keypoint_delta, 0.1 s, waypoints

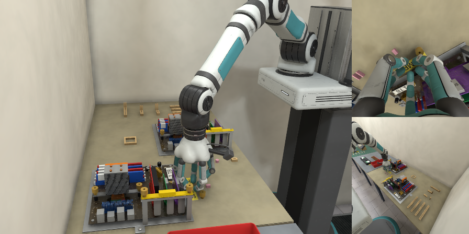R 54 507 744, 0 100 0, -99 0 -16, 24, tips 0 -20 146, 20 -7 146, 12 16 146, -12 17 146, -20 -7 146. Base. Camera 1332, 0 38 93, 100 -1 0

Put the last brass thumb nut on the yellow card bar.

R500502500495501498504500500t500502500i498501500m500499500r502498500l502501500 B500500500
